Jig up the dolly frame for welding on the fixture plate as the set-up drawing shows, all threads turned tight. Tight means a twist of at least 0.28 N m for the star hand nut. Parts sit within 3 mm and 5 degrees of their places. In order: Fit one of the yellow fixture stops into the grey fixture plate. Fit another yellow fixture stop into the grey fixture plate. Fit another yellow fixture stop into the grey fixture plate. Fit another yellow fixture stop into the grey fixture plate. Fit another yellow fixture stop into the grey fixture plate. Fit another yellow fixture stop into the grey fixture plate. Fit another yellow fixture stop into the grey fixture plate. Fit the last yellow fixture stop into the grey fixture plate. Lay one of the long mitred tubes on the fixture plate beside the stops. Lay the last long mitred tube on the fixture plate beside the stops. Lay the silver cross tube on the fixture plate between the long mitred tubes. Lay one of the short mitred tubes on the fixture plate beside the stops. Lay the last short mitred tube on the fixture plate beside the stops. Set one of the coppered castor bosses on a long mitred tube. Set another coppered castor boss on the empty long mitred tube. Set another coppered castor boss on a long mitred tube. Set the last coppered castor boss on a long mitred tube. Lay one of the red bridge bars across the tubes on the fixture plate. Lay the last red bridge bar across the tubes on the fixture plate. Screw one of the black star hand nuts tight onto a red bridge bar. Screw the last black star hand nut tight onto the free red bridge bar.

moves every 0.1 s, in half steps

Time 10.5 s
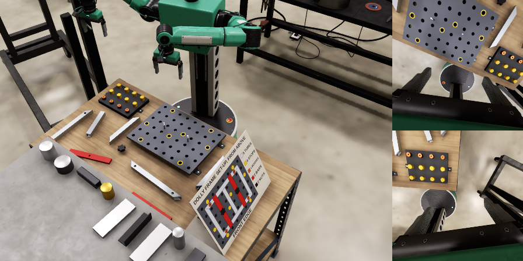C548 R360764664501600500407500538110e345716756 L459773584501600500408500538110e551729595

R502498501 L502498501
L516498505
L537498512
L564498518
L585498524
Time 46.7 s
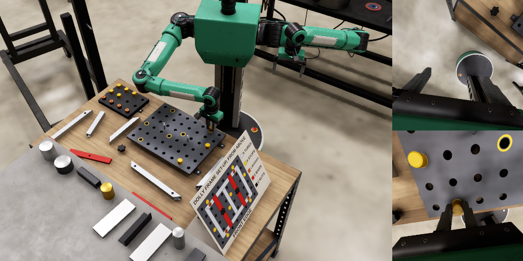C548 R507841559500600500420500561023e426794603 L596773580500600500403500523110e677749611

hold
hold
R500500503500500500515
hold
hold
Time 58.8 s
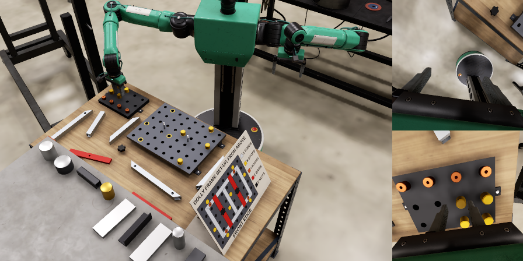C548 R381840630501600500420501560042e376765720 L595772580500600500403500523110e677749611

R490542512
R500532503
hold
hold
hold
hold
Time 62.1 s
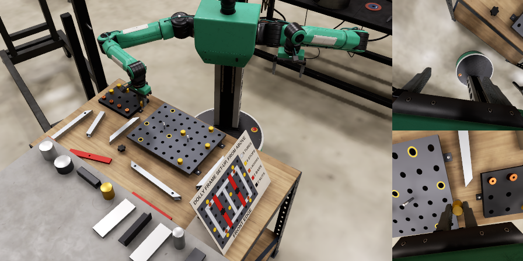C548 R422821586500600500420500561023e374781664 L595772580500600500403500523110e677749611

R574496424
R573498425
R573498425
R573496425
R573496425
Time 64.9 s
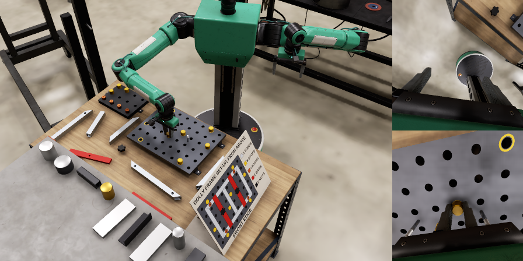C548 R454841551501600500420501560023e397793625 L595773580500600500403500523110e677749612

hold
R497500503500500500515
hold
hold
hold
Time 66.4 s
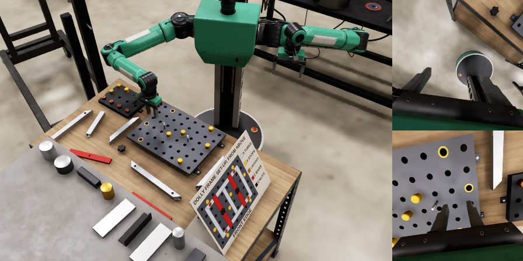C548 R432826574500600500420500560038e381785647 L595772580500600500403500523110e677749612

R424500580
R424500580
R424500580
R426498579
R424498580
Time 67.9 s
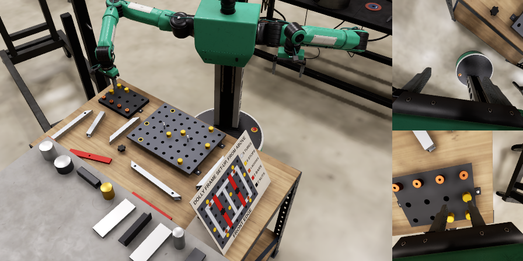C548 R371831637500600500420500560042e378762727 L595772580500600500403500523110e677749611

R469562534
R488562516
R497550506
R501534501
hold
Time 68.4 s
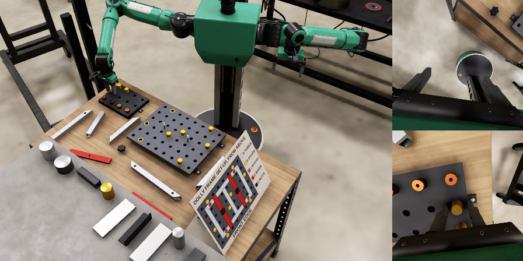C548 R368845640500600500420500560042e379760728 L595772580500600500403500523110e677749611

R501500501
hold
hold
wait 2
R504498499
hold
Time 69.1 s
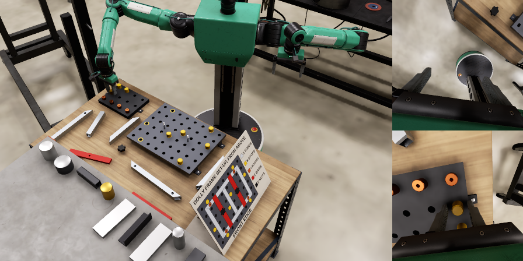C548 R368845640500600500420500560042e379760727 L595772580500600500403500523110e677749611

hold
hold
R501498501500500500460
R501498501500500500460
R501498501500500500461
hold
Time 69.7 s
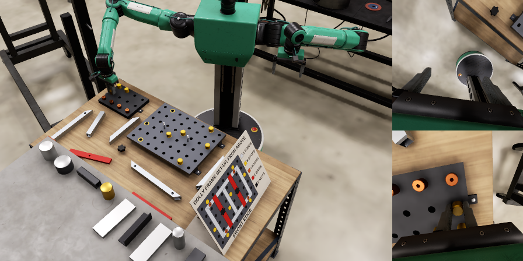C548 R368845640500600500420500560023e379760727 L595772580500600500403500523110e677749611

hold
hold
R501486501
R501462501
R512446486
R527440459
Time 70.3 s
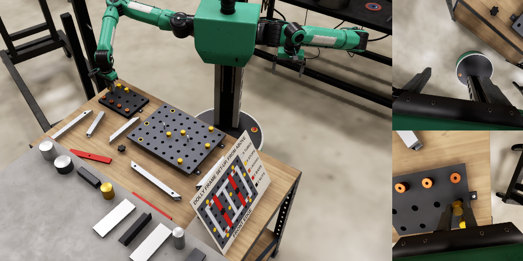C548 R370837637500600500420500560023e379760728 L595772581500600500403500523110e677749611

R538452432
R546472414
R551488407
R554492405
R555494406
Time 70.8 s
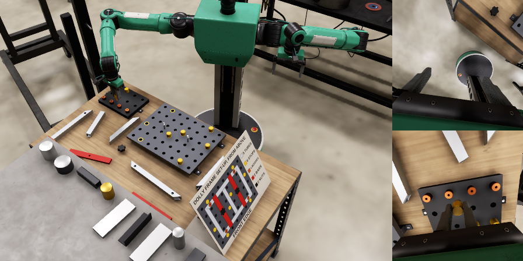C548 R383832613500600500420500560023e372770708 L595772580500600500403500523110e677749611

R554496407499500501500
R554498405e493536392
R552498406
R552496409
R552496409
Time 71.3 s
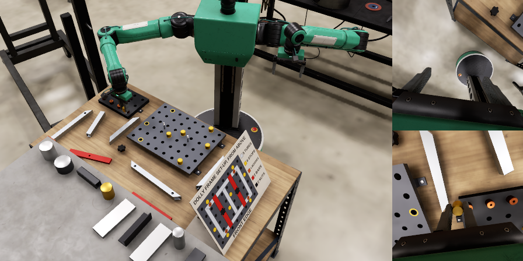C548 R397832587500600500420500560023e371780680 L595772580500600500403500523110e677749611

R552496409
R552498409
R552498409
R552498409
R552500409
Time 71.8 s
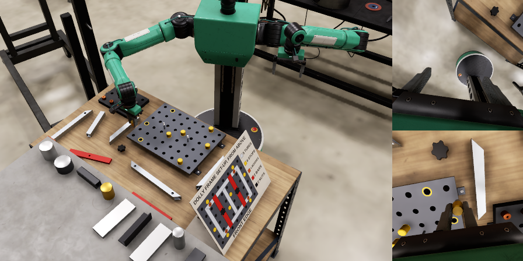C548 R411832562500600501420500560023e379786652 L595772580500600500403500523110e677749612

R549502414e545504407
R543506425e542502424
R531510448
R517510471
hold
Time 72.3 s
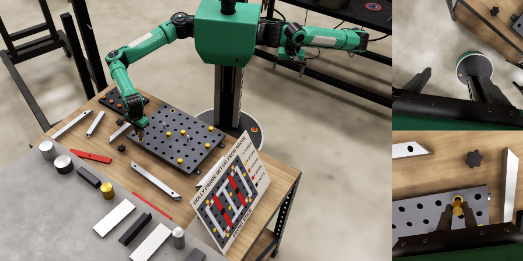C548 R419835547500600500420500560023e388787634 L595773580500600500403500523110e677749612

hold
R500498503
hold
R500502503
R498508504
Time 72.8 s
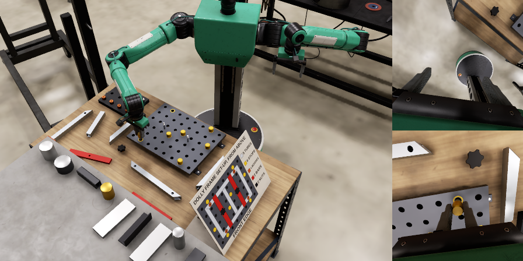C548 R419836547500600500420500560023e388787634 L595773580500600500403500523110e677749612

R498512504
R500514503
R499516501499500501500
R500524503
R501518504
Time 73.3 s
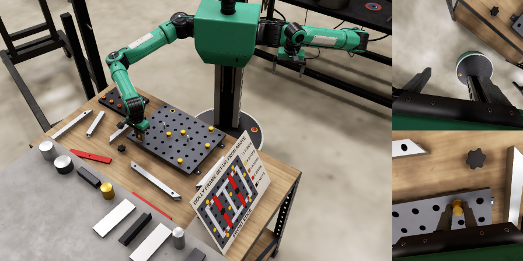C548 R419841547500600500420500560023e388789635 L595773580500600500403500523110e677749612

R501506504
hold
hold
R501500504501500499515
hold
hold
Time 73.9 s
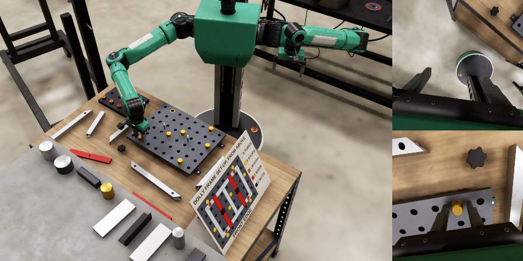C548 R419842547500600500420500560038e388790635 L595772580500600500403500523110e677749612

hold
R500484503
R498462507
R490450531
R479454568
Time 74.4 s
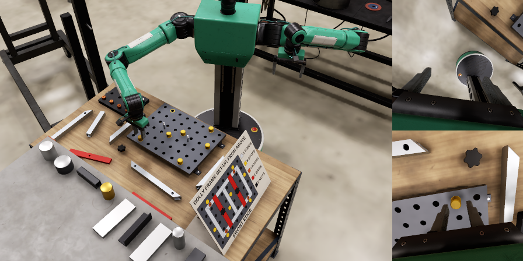C548 R418835549500600500420500560038e387787637 L595773580500600500403500523110e677749612

R470464595500500500504
R467478606
R467486609
R468492608
R468496608
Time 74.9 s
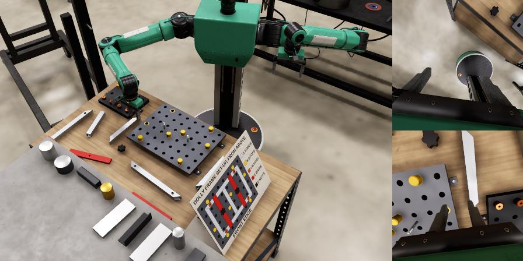C548 R410829576500600499420500560042e375783662 L595772580500600500403500523110e677749612

R467496609
R467496612
R468498608
R467502609
R468502608
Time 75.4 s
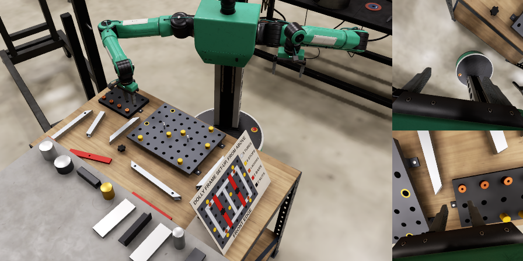C548 R401829605500600499420500560042e371776693 L595772580500600500403500523110e677749611

R468502608501500499500
R469506605
R470514606
R470522603e535456603
R475532588
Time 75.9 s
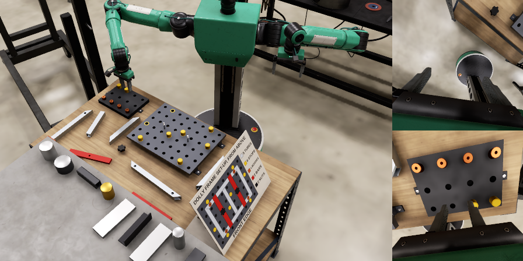C548 R392832634500600500420500560042e377762724 L595772580500600500403500523110e677749611

R482548563
R490554536
R497550514
R500534503
R501514501
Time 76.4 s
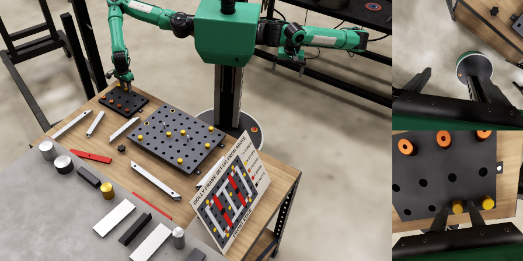C548 R389845643500600500420500560042e380759730 L595772580500600500403500523110e677749611

hold
hold
R501498501
R500498500500500500460
R500498500500500500460
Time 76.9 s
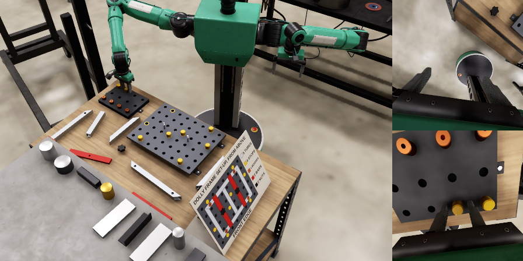C548 R389845643500600500420500560041e380759730 L595772580500600500403500523110e677749611

R501498501499500499460
hold
R501498501500500500500
hold
R501486501
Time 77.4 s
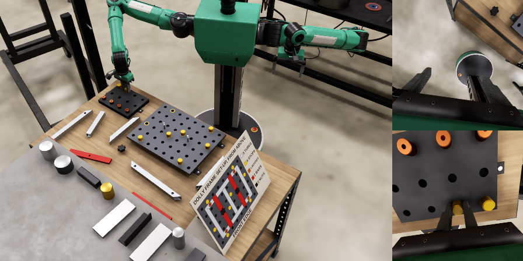C548 R389845643500600500420500560023e380759730 L595772580500600500403500523110e677749611

R501464501
R516446494
R541438476
R564446457
R580462445
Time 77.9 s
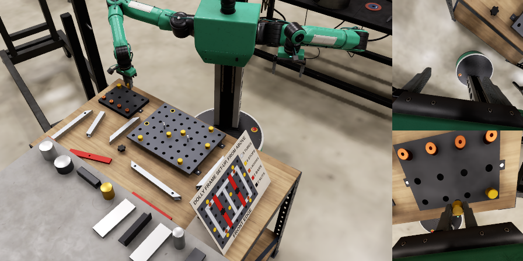C548 R397833637500600500420500560023e379761727 L595772581500600500403500523110e677749611

R586476443
R589484443
R592488443
R592492443
R592494440
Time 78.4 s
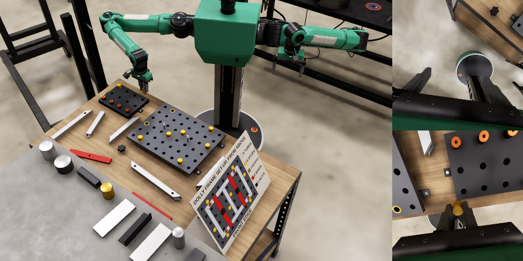C548 R421829621500600500420500560023e371773700 L595772580500600500403500523110e677749611

R590498442e500546367
R590498442e509538367
R590500442499500501500e520538365
R589504443e530536370
R586508443
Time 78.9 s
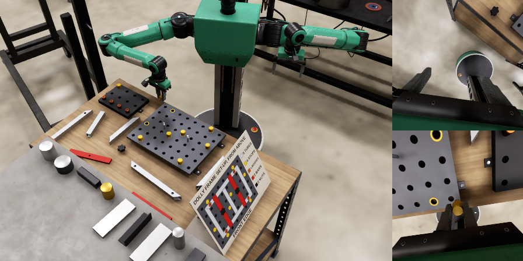C548 R445829604500600500420500560023e375785664 L595772580500600500403500523110e677749611

R571514454
R548522470
R526520487
hold
R501500501
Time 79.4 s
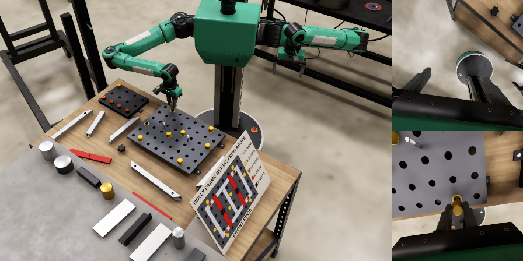C548 R457834597500600500420500560023e381790649 L595772580500600500403500523110e677749611

hold
hold
hold
hold
R497498503
hold
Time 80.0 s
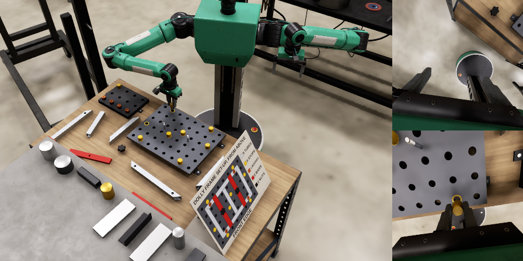C548 R457834597500600500420500560023e381790649 L595772580500600500403500523110e677749611

hold
R500498503
hold
R500500503
R500506500
R500512497
R500514497
R500516500
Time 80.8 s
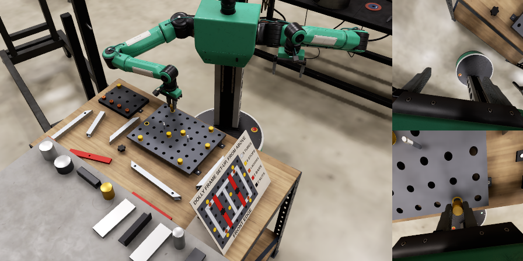C548 R457837596500600500420500560023e381791649 L595772580500600500403500523110e677749611

R500522503
R500526503
R500516503
hold
hold
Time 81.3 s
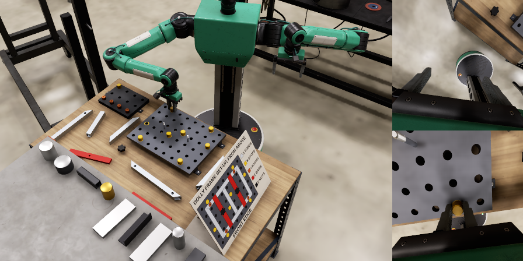C548 R457841596500600499420500560023e381793650 L595772580500600500403500523110e677749611

R500502503501500499515
hold
R500500503
hold
R498484504
